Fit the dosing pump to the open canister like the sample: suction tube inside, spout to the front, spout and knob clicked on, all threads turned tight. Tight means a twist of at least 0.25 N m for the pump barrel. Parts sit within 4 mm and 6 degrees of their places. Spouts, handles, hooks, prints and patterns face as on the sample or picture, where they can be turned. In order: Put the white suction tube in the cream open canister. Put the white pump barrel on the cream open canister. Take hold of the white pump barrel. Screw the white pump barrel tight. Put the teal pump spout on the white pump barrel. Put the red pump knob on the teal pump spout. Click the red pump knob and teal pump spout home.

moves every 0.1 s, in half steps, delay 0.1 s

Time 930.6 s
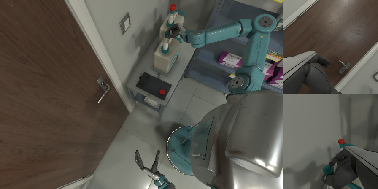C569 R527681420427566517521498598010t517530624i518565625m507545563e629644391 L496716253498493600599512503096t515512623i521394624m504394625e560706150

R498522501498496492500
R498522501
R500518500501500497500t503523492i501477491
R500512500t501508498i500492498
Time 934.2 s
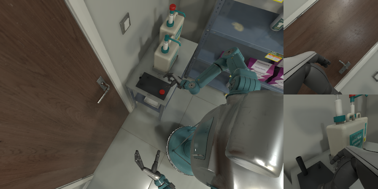C569 R528752372423564497495498600042t515507624i515586625m506543574e621693384 L496716253498493600599512503096t515512623i521394624m504394625e560706150

R520578466e537562435
R514556476500498500500e530546447
R508536486500498500500e520530461
R503516494
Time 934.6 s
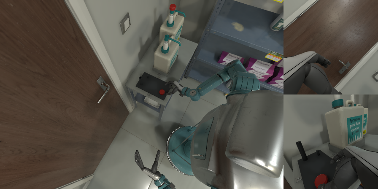C569 R531766366423563494491498600042t515507624i515586625m506543574e628706372 L496716253498493600599512503096t515512623i521394624m504394625e560706150

hold
hold
R491508500
R483518498e494522478
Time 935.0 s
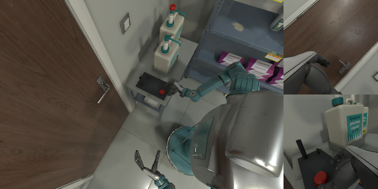C569 R531768365422563494491498600042t515507624i515586625m506543574e629708370 L496716253498493600599512503096t515512623i521394624m504394625e560706150

R473528497e491536464
R468534495t500505500i500496500e488540458
R470530496t500510500i500490500e486534462
R480522497t500513500i500487500e489522472
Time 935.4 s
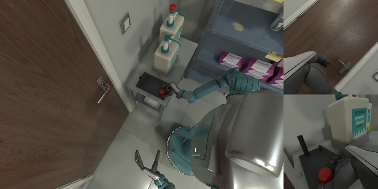C569 R525774364422563494491499600039t515509624i515584625m506543574e627714363 L496716253498493600599512503096t515512623i521394624m504394625e560706150

R490512499t500511500i500488500e494512485
Rt500509500i500494500
Rt500503500i500499500
Rt500503499i501493499
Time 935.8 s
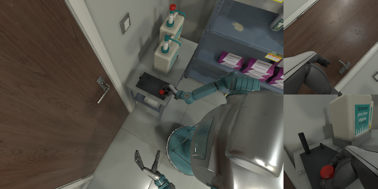C569 R523776364422563494491498600023t515520624i515574625m506543574e626717360 L496716253498493600599512503096t515512623i521394624m504394625e560706150

R501498502t501510498i502485497m500500497
R501486502t502517496i503479495e509500495
R499470503m500500497e516500491
R498446505500502500500t502521496i502480495m500500497e515490503
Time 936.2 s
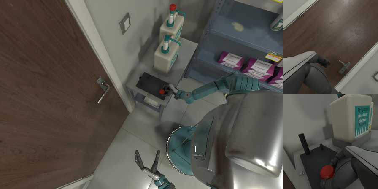C569 R524774364423563494491498600022t515520624i516571625m506543571e626717359 L496716253498493600599512503096t515512623i521394624m504394625e560706150

R495422512500504500500m500500497e510480522
R490406524500506500500m500500497e503472537
R487400535500506500500m500500497e496468546
R486398540500506500500e491466549
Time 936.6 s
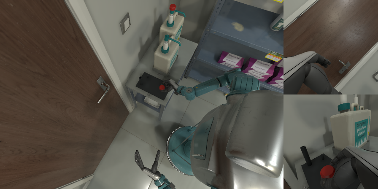C569 R522757368422563497494499600021t516521624i515571625m506543568e629714363 L496716253498493600599512503096t515512623i521394624m504394625e560706150

R484398541500506500500t501520495m500500497e487466546
R484396541501506502500e482464545
R484396541501506502500e479462544
R485398543500506500500m500501498e476460543
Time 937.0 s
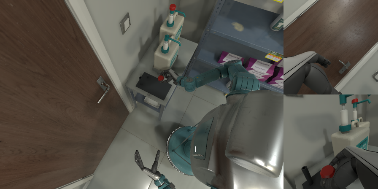C569 R519735377422563500499498600021t515521624i515571625m506543565e626706373 L496716253498493600599512503096t515512623i521394624m504394625e560706150

R485398543500506500500e474460540
R485398543500506500500e472462536
R485398543500506500500e469462534
R484398541500506500500e465464531
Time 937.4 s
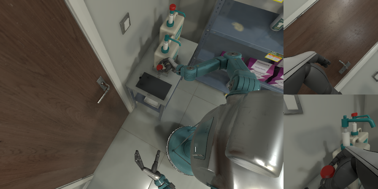C569 R516714386422563503503499600021t515521624i515571625m506544563e621698382 L496716253498493600599512503096t515512623i521394624m504394625e560706150

R484396541500506500500e463464528
R485396543501508502500e459464525
R489398545503508501500
R501408555500506500500
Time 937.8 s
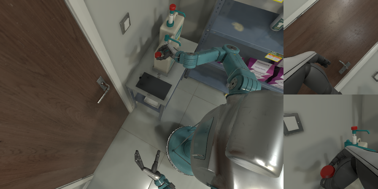C569 R513692395422563507508498600021t515521624i515571625m506544563e613690388 L496716253498493600599512503096t515512623i521394624m504394625e560706150

R517418564500506500500
R541440573500506500500
R557460576500506500500
R557476569
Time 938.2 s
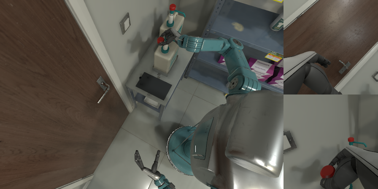C569 R518676409423563511513499599021t515521624i515571625m506544563e614681392 L496716253498493600599512503096t515512623i521394624m504394625e560706150

R550488557501504502500
R533504539
R518516520502504499500
R507512508
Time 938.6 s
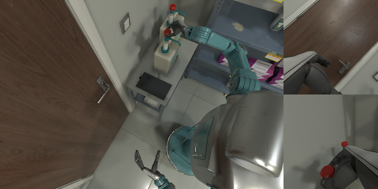C569 R527675420423563512514499599021t515521624i515571625m506544563e621686388 L496716253498493600599512503096t515512623i521394624m504394625e560706150

R501504502
hold
hold
R498510501
R498520501503500501500
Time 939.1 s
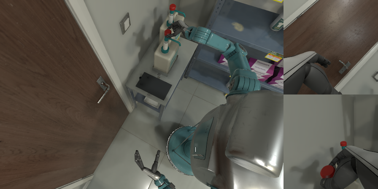C569 R528676420424563513515498599021t515521624i515571625m506544563e622687387 L496716253498493600599512503096t515512623i521394624m504394625e560706150

R498524501
R499522498t501515497i502484497
R500516500t500505499i500495499
R500508500t500499500i500501500
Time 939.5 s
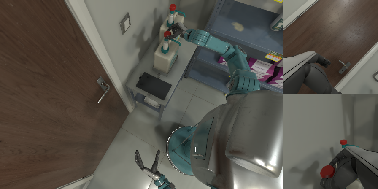C569 R527681420423563514515497599022t515521624i515571625m506544563e623690386 L496716253498493600599512503096t515512623i521394624m504394625e560706150

Rt500499500
Rt500498500i500501500
Rt500498500i500502500
Rt500494500i500505500m500500502
Rt499492500i500509500m500499506
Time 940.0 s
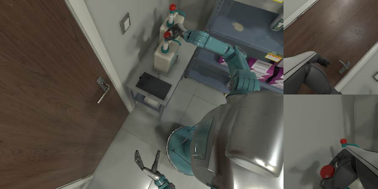C569 R527682420423563514515497599026t516518624i515574625m506544563e623691385 L496716253498493600599512503096t515512623i521394624m504394625e560706150

Rt499494500i500507500m500498507
Rt500497500m500499507
R500498500499498498500m500500506
R498492501499494489500m500501504
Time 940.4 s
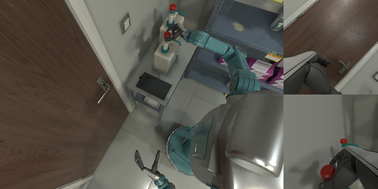C569 R527682420423563514515497599035t515511624i515582626m506543570e623691385 L496716253498493600599512503096t515512623i521394624m504394625e560706150

R497486502498488480500
R495478503498484471500
R495472503497480463500e496400537
R494470501500476459500e498378533
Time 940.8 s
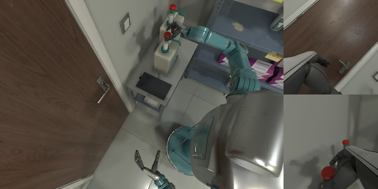C569 R527679420431572507507497600036t515511624i515582625m506543574e622683389 L496716253498493600599512503096t515512623i521394624m504394625e560706150

R496472500502478460500t500503500i500497500
R496484500503482469500t500509500i500492500
R497496502502486476500t500512500i500488500
R498502501501492486500t500511500i500488500
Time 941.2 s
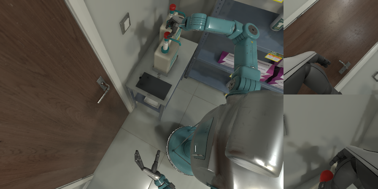C569 R527675420453588499491496600032t515514624i515579626m506544574e621657394 L496716253498493600599512503096t515512623i521394624m504394625e560706150

Rt500510500i500487500
R500502500t500509500i501487500
Rt500510500i500494500
Rt500506500i500496500
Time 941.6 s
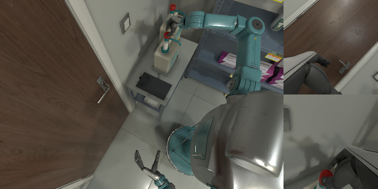C569 R527675420459591498487496599012t515527624i515564626m506544574e621650394 L496716253498493600599512503096t515512623i521394624m504394625e560706150

Rt500504499i501493498
R500502500t499501500i500497500
R500508500t500505498i501493498
R500512500t502520493i503482492m500500498
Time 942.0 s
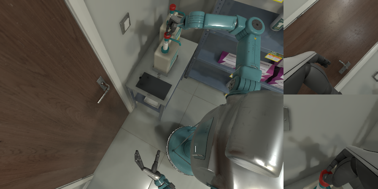C569 R527676420459591498487496599002t515533624i516557625m506544574e621650394 L496716253498493600599512503096t515512623i521394624m504394625e560706150

R500514500t500501500i500501500m500500501
R499516503t500509497i501492497m500500499
R499518503t500512495i502489495m500500497
R501522502t501521491i504478489
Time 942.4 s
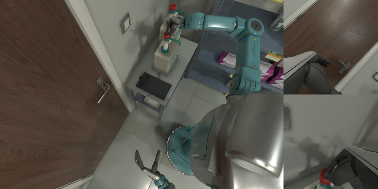C569 R527677420459591499487496599000t518540622i517553624m506544574e621652394 L496716252498493600599512503096t515512623i521394624m504394625e560706150

R499526503t500519492i504481490m500500497
R499530503t499512495i502487494m500500497
R499534503t498507498i501493497m500500497
R499538503t498505499i501496498m500500497
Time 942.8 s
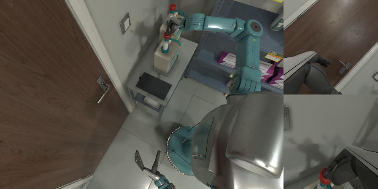C569 R527677420458591499487495599000t519542622i517550623m506544570e621654394 L496716252498493600599512503096t515512623i521394624m504394625e560706150

R499542503t497503499i500497499m500500497
R497546504t497502500i500498500m500500497
R497550504t497504499i501496499m500500497
R497556504t498509497i502491496
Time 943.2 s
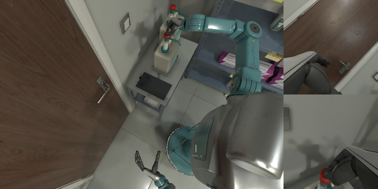C569 R527677420457590500487494599000t519541622i517550623m506544566e621656394 L496716252498493600599512503096t515512623i521394624m504394625e560706150

R497506506500500500500i501492497m500501498
Rt497508498
Ri501492497
R500508500499500498500
